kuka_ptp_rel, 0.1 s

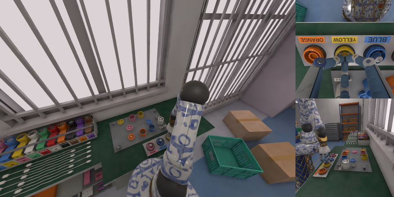R joints 47 33 8 126 -11 22 -91, 336 -234 799, 0 0 -100, 50 86 0, 4, tips 0 -10 144, 10 6 144, -6 4 143. Torso joints 514. Base. Camera 18 116 1549, 70 -32 -63, -42 -91 0

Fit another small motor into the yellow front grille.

PTP_REL {A1 0.06, A2 -0.31, A3 0.12, A4 -0.04, A5 0.08, A6 0.36, A7 -0.04}
GRIP(28.4)
SET_thumb({thumb_x 0.0, thumb_y -3.0, thumb_z 0.6})
SET_index({index_x 3.0, index_y 1.5, index_z 0.5})
SET_middle({middle_x -3.0, middle_y 1.6, middle_z 0.7})
